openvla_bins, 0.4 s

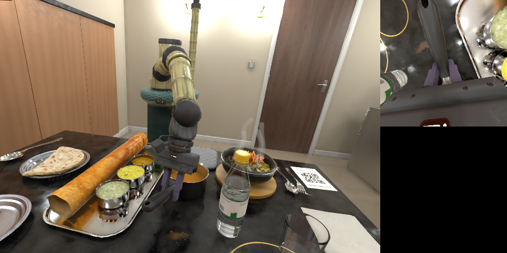R -55 183 495, -20 98 2, -91 -20 37, 24. Camera 391, 8 -94 -32

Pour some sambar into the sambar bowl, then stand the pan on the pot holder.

109 118 154 123 175 143 0
